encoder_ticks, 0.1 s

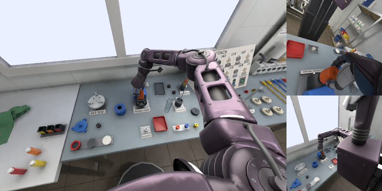R joints 88 31 -109 63 136 -81 -109, 506 -130 143, -1 1 -100, -64 77 1, 33, tips 12 15 104, 20 61 105, 5 62 105, -9 36 47, -18 35 42. Torso joints 767. Base. Head -18 52. Camera 125 -24 621, 58 -19 -79, -31 -95 0
3053,2403,803,2762,3595,1131,811,33,12,15,104,20,61,105,5,62,105,-9,36,47,-18,35,42,767,0,0,2048,1844,2639

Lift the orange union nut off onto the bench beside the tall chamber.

3055,2403,801,2764,3592,1130,811,18,13,32,101,19,53,104,5,54,102,-9,36,47,-18,35,42,767,0,0,2048,1845,2639
